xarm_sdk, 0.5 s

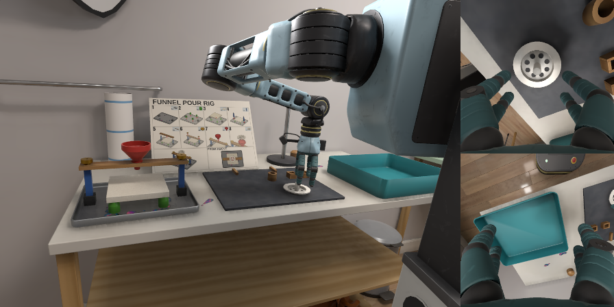R 441 -209 289, 0 0 -100, 0 100 0, 112, tips 19 -66 131, 19 66 131, -19 66 131, -19 -66 131. L 392 115 63, 0 0 -100, 98 -21 0, 71, tips 19 43 131, 19 -45 131, -19 -45 131, -19 45 131. Base. Camera -390 389 338, 96 -4 -26, -3 -100 6
right.set_servo_cartesian([441.1, -208.8, 288.7, 180.0, -0.1, 180.0])
right.set_gripper_position(850)
right.move_thumb(18.6, -65.9, 131.2)
right.move_index(18.6, 65.7, 131.2)
right.move_middle(-18.6, 65.7, 131.2)
right.move_ring(-18.6, -65.7, 131.2)
left.set_servo_cartesian([392.1, 114.5, 63.2, -179.8, -0.2, 77.8])
left.set_gripper_position(540)
left.move_thumb(18.7, 42.6, 130.9)
left.move_index(18.6, -44.6, 131.1)
left.move_middle(-18.6, -44.9, 131.2)
left.move_ring(-18.6, 44.8, 131.3)
base.move(0.0, 0.0, 0.0)

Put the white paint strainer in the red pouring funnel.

right.set_servo_cartesian([441.2, -208.7, 288.8, 180.0, -0.1, 180.0])
left.set_servo_cartesian([392.5, 114.6, 39.2, -179.9, -0.1, 77.8])
left.set_gripper_position(250)
left.move_thumb(18.7, 26.2, 130.9)
left.move_index(18.6, -23.2, 131.2)
left.move_middle(-18.6, -23.5, 131.2)
left.move_ring(-18.6, 23.0, 131.3)
